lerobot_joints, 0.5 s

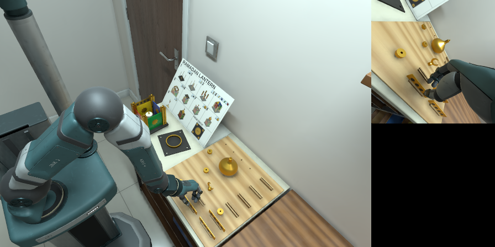R joints -65 40 130 -30 -28, 263 425 63, 31 -1 -95, 5 100 0, 16, tips 15 31 125, 24 62 125, 6 62 125. Torso joints 738. Base. Camera 546 151 943, -53 43 -73, 60 80 3
{"j1.pos": -64.8, "j2.pos": 39.9, "j3.pos": 129.8, "j4.pos": -30.4, "j5.pos": -28.4, "grip.pos": 16, "thumb_x.pos": 15.1, "thumb_y.pos": 31.5, "thumb_z.pos": 124.6, "index_x.pos": 23.6, "index_y.pos": 62.5, "index_z.pos": 125.3, "middle_x.pos": 6.4, "middle_y.pos": 62.1, "middle_z.pos": 125.3, "t1.pos": 737.9, "forward.pos": 0.0, "left.pos": 0.0, "turn_left.pos": 0.0}

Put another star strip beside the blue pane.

{"j1.pos": -64.7, "j2.pos": 45.3, "j3.pos": 128.0, "j4.pos": -34.1, "j5.pos": -28.4, "grip.pos": 17, "thumb_x.pos": 15.0, "thumb_y.pos": 30.9, "thumb_z.pos": 123.9, "index_x.pos": 23.6, "index_y.pos": 62.3, "index_z.pos": 125.2, "middle_x.pos": 6.3, "middle_y.pos": 62.8, "middle_z.pos": 125.4, "t1.pos": 738.0, "forward.pos": -0.1, "left.pos": 0.0, "turn_left.pos": 0.0}
